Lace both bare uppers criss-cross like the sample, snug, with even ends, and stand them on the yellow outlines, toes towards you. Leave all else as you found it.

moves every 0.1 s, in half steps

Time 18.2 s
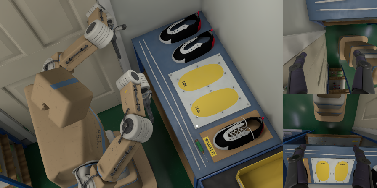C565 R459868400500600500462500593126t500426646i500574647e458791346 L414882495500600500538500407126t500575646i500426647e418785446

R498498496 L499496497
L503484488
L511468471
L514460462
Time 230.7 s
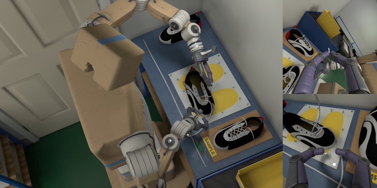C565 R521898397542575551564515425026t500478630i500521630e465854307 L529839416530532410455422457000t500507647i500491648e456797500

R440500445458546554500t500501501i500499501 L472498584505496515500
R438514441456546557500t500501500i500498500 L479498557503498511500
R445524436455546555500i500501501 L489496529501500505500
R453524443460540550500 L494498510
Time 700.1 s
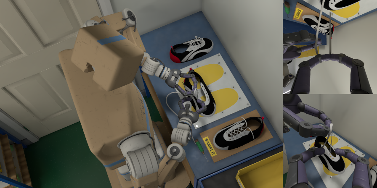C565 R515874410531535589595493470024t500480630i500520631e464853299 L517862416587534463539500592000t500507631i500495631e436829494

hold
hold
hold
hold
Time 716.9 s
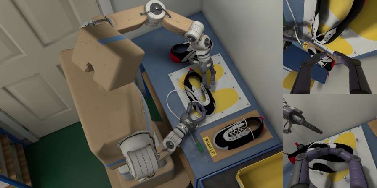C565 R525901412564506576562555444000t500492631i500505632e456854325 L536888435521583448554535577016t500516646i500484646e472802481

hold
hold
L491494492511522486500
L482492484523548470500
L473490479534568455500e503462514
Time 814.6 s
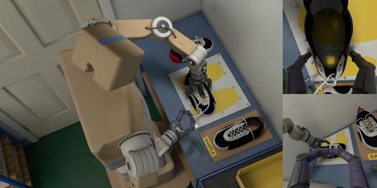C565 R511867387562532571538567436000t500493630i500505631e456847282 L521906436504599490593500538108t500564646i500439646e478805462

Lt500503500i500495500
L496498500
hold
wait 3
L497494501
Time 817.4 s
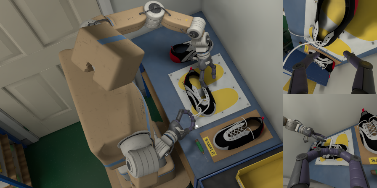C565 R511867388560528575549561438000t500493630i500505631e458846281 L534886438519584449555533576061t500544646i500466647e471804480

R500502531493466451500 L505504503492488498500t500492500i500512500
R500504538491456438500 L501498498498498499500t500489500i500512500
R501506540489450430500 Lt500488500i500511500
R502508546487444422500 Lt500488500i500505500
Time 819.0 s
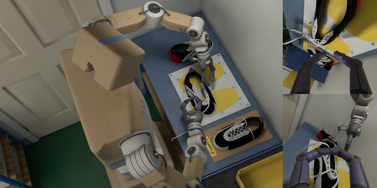C565 R510880415493510599584448512000t500493630i500504631e502842298 L535887438521583448554534577019t500519646i500483647e470805482

hold
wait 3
L495496497
hold
hold
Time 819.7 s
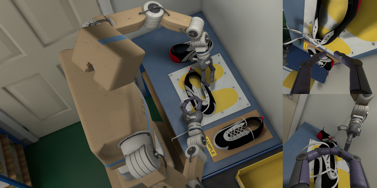C565 R510880415493511599584448512000t500493630i500504631e502842298 L535887438521583448554534577019t500519646i500483647e470805482

hold
R507508504500500496500
R514520508500500493500
R517524510498500492500
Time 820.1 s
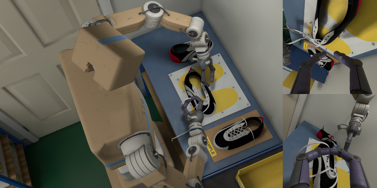C565 R512882416493511599583446512000t500493630i500504631e503843300 L535887438521583448554534577019t500519646i500483647e470805482

R514520508500500493500
R509512505
hold
R498498499498500499500
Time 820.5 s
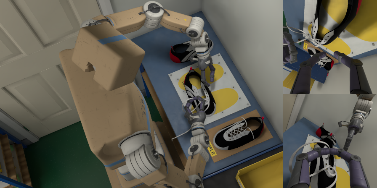C565 R514886417493511599581443512000t500493630i500504631e503843303 L535887438521583448554534577019t500519646i500483647e470805482

hold
hold
R501500498
R502502497
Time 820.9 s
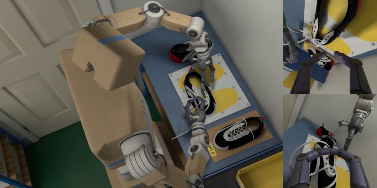C565 R515886417493512599581443512000t500493630i500504631e503843303 L535887438521583448554534577019t500519646i500483647e470805482

hold
R501500498
R500500500
R501502503
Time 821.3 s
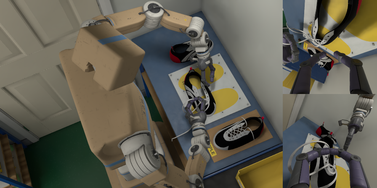C565 R515887417493512599581443512000t500493630i500504631e503843303 L535887438521583448554534577019t500519646i500483647e470805482

R500504507
R502506508
R504510505
R505512503
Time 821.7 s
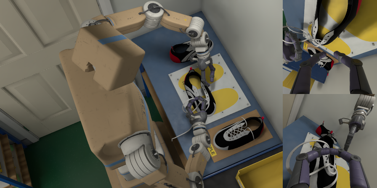C565 R516889418493512599581443512000t500493630i500504631e503844306 L535887438521583448554534577019t500519646i500483647e470805482

R503508502
hold
hold
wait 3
R499498497
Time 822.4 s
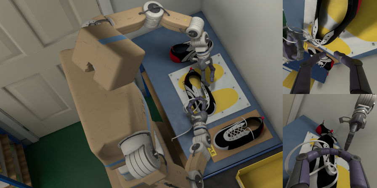C565 R517890418493512599581443512000t500493630i500504631e503844307 L535887438521583448554534577019t500519646i500483647e470805482

hold
hold
hold
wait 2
R503500495
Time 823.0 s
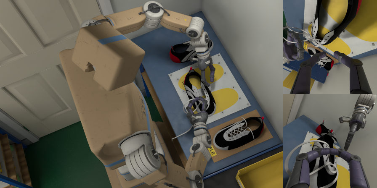C565 R517890418493512599581443512000t500493630i500504631e503844307 L535887438521583448554534577019t500519646i500483647e470805482

R508502491
R508510495500502496500
R503516502501504491500
R502520508502504492500
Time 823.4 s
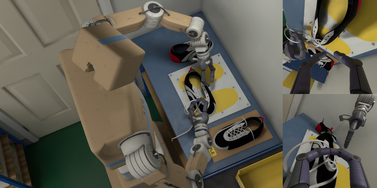C565 R519892417495512599580441511000t500493630i500504631e502844308 L535887438521583448554534577019t500519646i500483647e470805482

R504520509
R506520506500502496500
R506518501501504491500
R503518495503506483500
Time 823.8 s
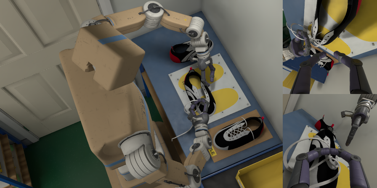C565 R520897419497511599577437509000t500493630i500504631e501846313 L535887438521583448554534577019t500519646i500483647e470805482

R501518491505508477500
R499510495504506482500
hold
R500498500
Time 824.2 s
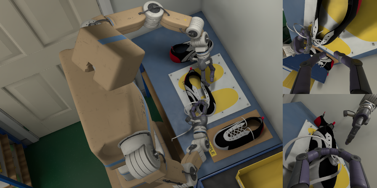C565 R521900418502508600570428504000t500493630i500504631e498847315 L535887438521583448554534577019t500519646i500483647e470805482

hold
hold
hold
L489496491512524484500
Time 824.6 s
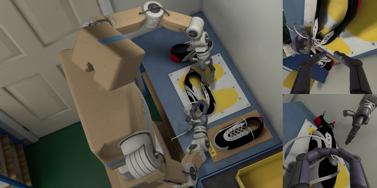C565 R521900418502508600570428504000t500493630i500504631e498847316 L535887438521583449555533576019t500519646i500483647e470805482

L479492485524548468500
L472490481533568457500
L469490478538578453500
L468492476540580454500
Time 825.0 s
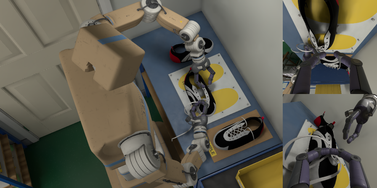C565 R521900418502508600570428504000t500493630i500504631e498847316 L529885434524587458591495542019t500519646i500483647e468802487

L470494477538576457500e506472506
L471496478537576462500e510468499
L471498478541578464500
L470500477542578465500
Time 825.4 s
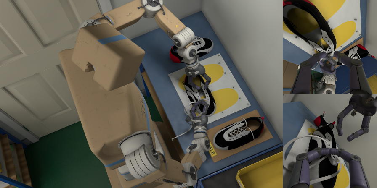C565 R521900418502508600570428504000t500493630i500504631e498847316 L524885430529590468592465484019t500519646i500483647e469796487

L468500476546582467500
L465502476550588467500
L468504476551586470500
L475504480540568477500
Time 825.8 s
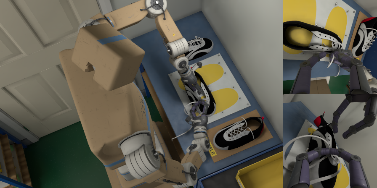C565 R521900418502508600570428504000t500493630i500504631e498847316 L517887426535592480555463425019t500519646i500483647e474791482

L484502488523540489500
L490500496510518495500
hold
L497496501500500500500
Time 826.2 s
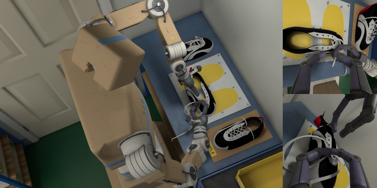C565 R521900418502508600570428504000t500493630i500504631e498847316 L516887425536592482543467416019t500519646i500483647e475789479

hold
hold
R494498499497500498500 L498498499
R490500501496498495500
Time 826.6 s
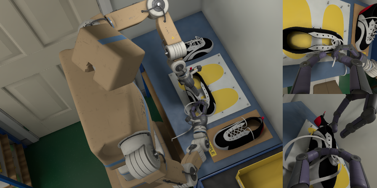C565 R521900418502509600569428505000t500493630i500504631e498847315 L516887425536592483543467416019t500519646i500483647e475789479

R489502503494496494500 L498498499
R491502504494496494500
R493500500
R496498500498498499500
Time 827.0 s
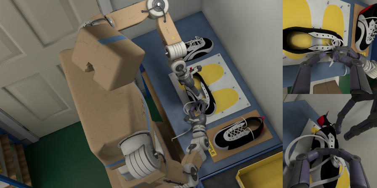C565 R519901419500512599567426509000t500493630i500504631e499847315 L516887425536592482543467416019t500519646i500483647e476789479

hold
hold
hold
hold
L509502520487508506500
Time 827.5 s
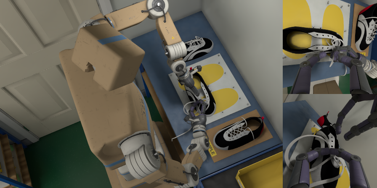C565 R519901419500513599567426510000t500493630i500504631e499847315 L516887425535592482543467416019t500519646i500483647e476789479

L520508540473514514500
L525520555466518514500
L524526552467518512500
L517518534479514508500
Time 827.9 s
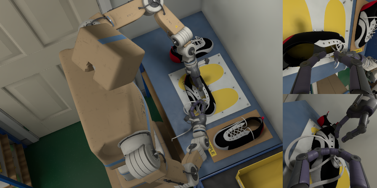C565 R519901419500513599567426510000t500493630i500504631e499847315 L522892434522588459537453420019t500519646i500483647e470793487

L507504511492506502500
hold
L497498498
hold
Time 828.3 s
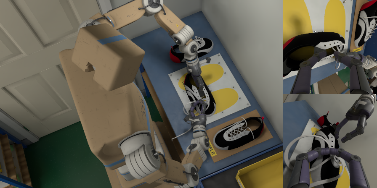C565 R519901419500513599567426510000t500493630i500504631e499847315 L522892435521588457536452420019t500519646i500482647e469794488

hold
hold
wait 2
L497510498498500499500
L497524498
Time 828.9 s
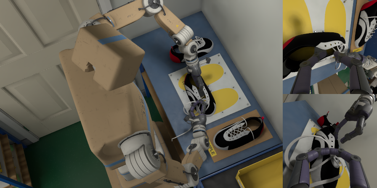C565 R519901419500513599567426510000t500493630i500504631e499847315 L522894435522587456536451421019t500519646i500483647e469795487

L498534496496502500500
L499536495494502499500
L498532492493498496500
L499526490490496494500
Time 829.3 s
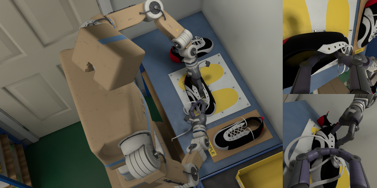C565 R519901419500513599567426510000t500493630i500504631e499847315 L522901433523585453536447423019t500519646i500483647e469802486

L501518487482494491500
L503510483476494490500
L504504482476492490500
L506502483478492489500
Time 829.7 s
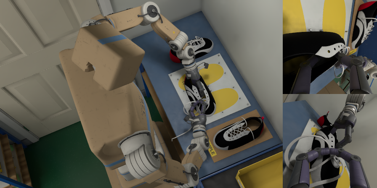C565 R519901419500513599567426510000t500493630i500504631e499847315 L523903430530575441535434434019t500519646i500483647e464810487

L505502480486494492500
L504504482493496496500
L504502482
L502502485498500499500
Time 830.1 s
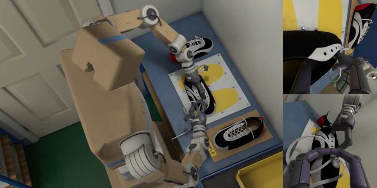C565 R519901419500513599567426510000t500493630i500504631e499847315 L525904426533571438535430438019t500519646i500482647e463814485

L504500490
L500500496499500502500
L498498496498500503500
L497498498498500503500
